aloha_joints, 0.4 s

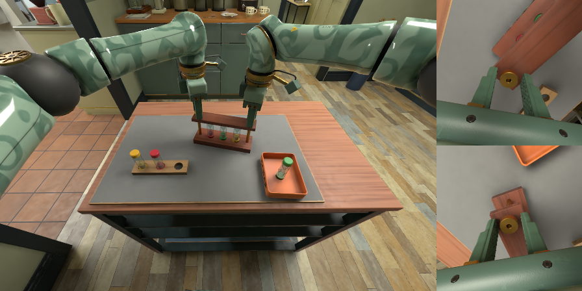R joints 120 12 -107 69 -102 99 -51, 608 -65 916, 0 0 -100, -96 27 0, 33. L joints 110 16 -91 63 132 -113 15, 635 108 916, 0 0 -100, -94 -35 0, 34. Torso joints 203. Camera 207 7 1233, 66 5 -75, 8 -100 0
[1.927, 0.273, -1.597, 1.095, 2.305, -1.980, 0.262, 0.31, 2.093, 0.208, -1.876, 1.201, -1.772, 1.734, -0.898, 0.30, 0.203]

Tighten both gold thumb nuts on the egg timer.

[2.021, 0.263, -1.780, 1.094, 2.394, -1.842, 1.097, 0.31, 2.115, 0.203, -1.912, 1.205, -1.727, 1.702, -1.815, 0.30, 0.202]
